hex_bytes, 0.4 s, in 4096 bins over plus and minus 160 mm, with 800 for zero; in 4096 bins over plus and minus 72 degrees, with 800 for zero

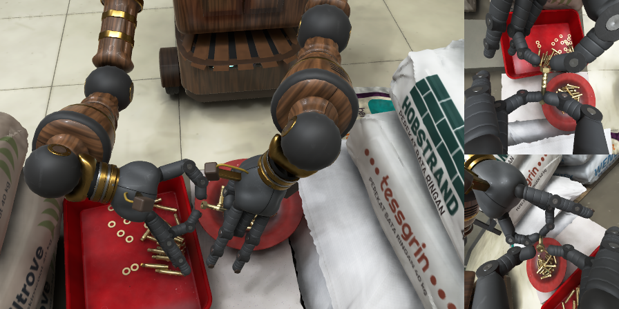R -50 625 407, 88 47 5, -27 60 -75, 16, tips 0 -18 129, 23 101 131, 0 16 130, -23 102 129. L -14 650 409, -48 87 9, 0 -10 100, 0, tips 0 11 128, 23 -88 141, 0 -6 129, -23 -88 141. Camera 992, 0 77 64, 100 1 0

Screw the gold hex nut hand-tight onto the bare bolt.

7FD8068017FE7F7789DEB800800800800800800800800800800800800800800800800800800FFF800800800800800800800800800800800800
